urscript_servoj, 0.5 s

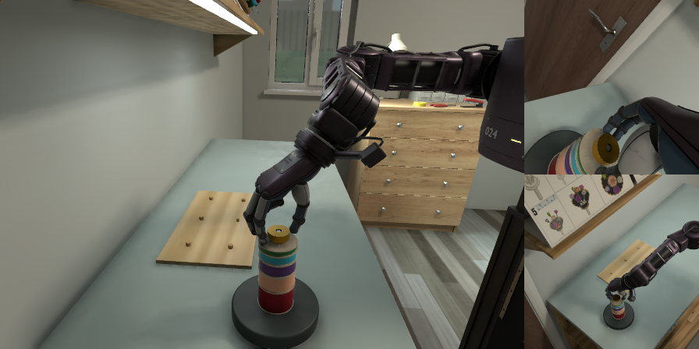R joints 92 -2 -99 77 -122 67 -108, 550 161 154, 0 0 -100, 96 27 0, 36, tips 8 15 104, 22 64 105, 5 64 105, -8 34 48, -19 35 43. Torso joints 730. Base. Camera 592 550 397, -4 -93 -37, -100 3 2
servoj([1.6035, -0.0321, -1.7229, 1.3417, -2.1241, 1.1742, -1.8786])
rq_move(140)
set_thumb([0.008, 0.015, 0.104])
set_index([0.022, 0.064, 0.105])
set_middle([0.005, 0.064, 0.105])
set_ring([-0.008, 0.034, 0.048])
set_little([-0.019, 0.035, 0.043])
set_torso([0.730])
set_base([0.000, 0.000, 0.0000])

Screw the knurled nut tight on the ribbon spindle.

servoj([1.6027, -0.0265, -1.7261, 1.3529, -2.1344, 1.1689, -1.8756])
rq_move(56)
set_thumb([0.012, -0.002, 0.104])
set_index([0.020, 0.081, 0.105])
set_middle([0.006, 0.080, 0.105])
set_ring([-0.008, 0.034, 0.053])
set_little([-0.018, 0.033, 0.048])
set_base([0.000, 0.000, 0.0002])
